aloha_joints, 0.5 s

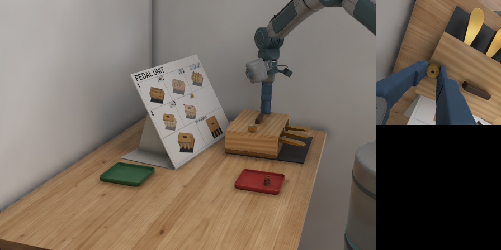R joints -46 58 66 -1 57 -57, 516 503 93, 0 -2 -100, -97 -24 1, 24. Torso joints 253. Base. Camera -1160 123 561, 89 35 -30, 38 -93 2
[-0.807, 1.013, 1.149, -0.013, 0.988, -0.994, 0.27, 0.253, 0.000, 0.000, 0.000]

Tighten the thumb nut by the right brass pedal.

[-0.817, 1.038, 1.097, -0.020, 1.017, -0.096, 0.23, 0.253, 0.000, 0.000, 0.000]
